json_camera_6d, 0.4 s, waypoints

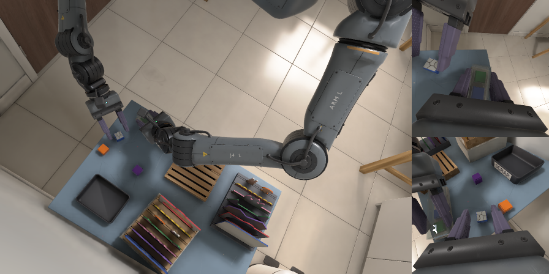R -285 -18 917, 25 84 49, -83 45 -34, 48. L -201 -61 958, -53 -33 78, 74 -62 24, 42. Base. Camera 947, 21 -32 -92
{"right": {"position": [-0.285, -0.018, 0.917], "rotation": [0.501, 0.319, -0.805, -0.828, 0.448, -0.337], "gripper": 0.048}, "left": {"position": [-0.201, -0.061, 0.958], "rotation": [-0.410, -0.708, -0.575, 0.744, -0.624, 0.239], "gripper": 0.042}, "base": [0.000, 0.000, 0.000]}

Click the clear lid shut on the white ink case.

{"right": {"position": [-0.286, -0.018, 0.916], "rotation": [0.501, 0.319, -0.805, -0.828, 0.448, -0.338], "gripper": 0.048}, "left": {"position": [-0.198, -0.062, 0.964], "rotation": [-0.345, -0.761, -0.550, 0.725, -0.588, 0.359], "gripper": 0.033}, "base": [0.000, 0.000, 0.000]}
